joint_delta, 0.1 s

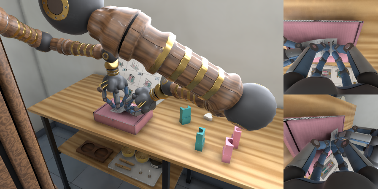R joints 75 62 -122 114 99 -40 -20, 488 -82 884, 1 81 -59, 72 40 57, 3, tips 0 -11 178, 11 0 178, 0 11 179, -11 0 179. L joints 31 63 -106 116 58 -89 43, 492 -5 879, 3 0 -100, -69 72 -2, 18, tips 0 19 179, 19 0 179, 0 -19 179, -19 0 179. Torso joints 428. Base. Camera -243 -589 1425, 76 44 -47, 48 -87 -4

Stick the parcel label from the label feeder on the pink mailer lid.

R500500500500500500500497t500505497i492500496m499491495r507499496 L497500492493496512501500t500500500i500500500m500500500r500500500 B500500500
